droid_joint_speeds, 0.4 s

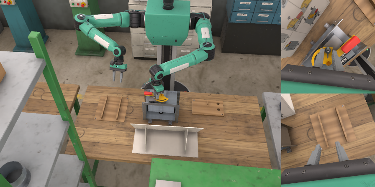R joints 116 66 -123 129 -116 68 77, 535 -322 195, 47 -7 -88, -15 -99 0, 40. L joints 97 5 -93 62 -83 90 -2, 694 -35 238, 1 -1 -100, -86 -52 0, 22. Torso joints 684. Base. Camera 1870 55 1579, -66 -11 -75, -12 99 -4

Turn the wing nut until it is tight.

[0.00, 0.00, 0.00, 0.00, 0.00, 0.00, 0.00, 0.63, 0.00, 0.00, 0.00, -0.01, 0.00, 0.00, -0.02, 1.00, 0.000, 0.000, 0.000, 0.000]
